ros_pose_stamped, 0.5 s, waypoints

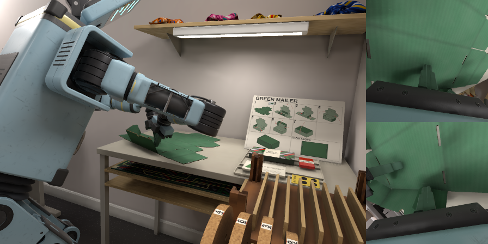R 448 -47 36, 4 44 -90, -8 -89 -44, 0. L 527 33 15, -2 -34 -94, -9 -94 34, 0. Base. Camera -254 -874 335, 72 68 -17, 69 -72 5
right_pose: {position: {x: 0.4485, y: -0.0471, z: 0.0361}, orientation: {x: -0.973, y: 0.046, z: -0.011, w: 0.225}}
right_gripper: {position: 0.0000}
left_pose: {position: {x: 0.5275, y: 0.0334, z: 0.0150}, orientation: {x: 0.984, y: -0.045, z: -0.005, w: 0.172}}
left_gripper: {position: 0.0000}
base: {forward: 0.0000, left: 0.0000, turn_left: 0.000}

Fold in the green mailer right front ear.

right_pose: {position: {x: 0.4597, y: -0.0698, z: 0.0565}, orientation: {x: -0.965, y: 0.047, z: -0.010, w: 0.259}}
left_pose: {position: {x: 0.5263, y: 0.0340, z: 0.0012}, orientation: {x: 0.985, y: -0.044, z: -0.012, w: 0.166}}
base: {forward: -0.0001, left: 0.0002, turn_left: 0.000}
